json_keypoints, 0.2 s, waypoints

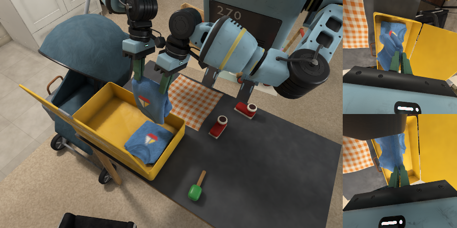R 478 -202 293, 38 9 -92, 93 1 38, 5. L 485 -99 295, 37 -11 -92, 92 -6 38, 7. Base. Camera 859 151 806, -49 -29 -82, -51 86 0
{"right": {"points": [432.5, -212.5, 403.7, 466.2, -201.7, 288.4, 489.3, -201.5, 297.8]}, "left": {"points": [439.9, -85.1, 405.4, 497.1, -99.4, 300.0, 472.2, -97.8, 289.7]}, "base": [0.0, 0.0, 0.000]}

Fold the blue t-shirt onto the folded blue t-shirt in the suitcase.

{"right": {"points": [432.3, -212.7, 403.7, 468.4, -201.9, 289.3, 486.9, -201.7, 296.9]}, "left": {"points": [440.0, -85.3, 405.7, 497.2, -99.6, 300.3, 472.4, -97.9, 290.1]}, "base": [0.1, 0.2, 0.000]}
